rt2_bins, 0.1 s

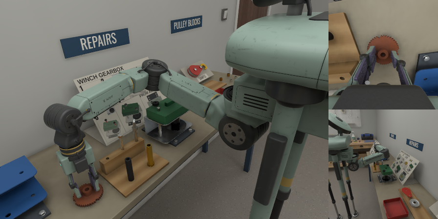R 538 374 35, 0 0 -100, 14 99 0, 39. Base. Camera 29 531 536, 62 -63 -47, -73 -68 -5

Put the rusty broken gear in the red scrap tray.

0 128 128 128 128 128 128 214 128 128 128
